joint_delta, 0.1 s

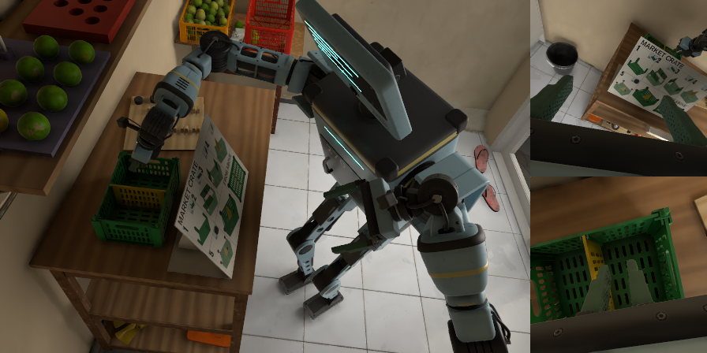R joints 123 48 -108 88 -109 74 81, 627 -364 162, 36 -26 -90, -58 -81 0, 22. L joints 103 60 -22 141 96 -94 -121, 366 210 443, 65 -45 -61, -42 -88 21, 110. Torso joints 435. Base. Camera 788 503 1145, -39 -51 -77, -86 51 10

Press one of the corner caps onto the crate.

R500502500502500500500500 L503498499501500498503500 B486474494
